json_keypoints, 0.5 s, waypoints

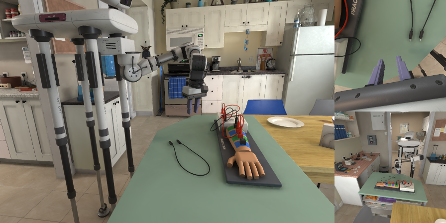R 590 -159 141, -11 12 -99, -75 -66 0, 29. Base. Camera 625 -1049 392, -17 95 -27, 99 17 -3
{"arm": {"points": [602.3, -172.9, 259.4, 607.8, -142.8, 140.9, 571.2, -175.0, 141.0]}, "base": [0.0, 0.0, 0.000]}

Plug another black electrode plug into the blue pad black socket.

{"arm": {"points": [579.9, -309.0, 181.8, 569.7, -239.8, 81.3, 526.7, -263.1, 81.4]}, "base": [-0.1, 0.0, 0.000]}
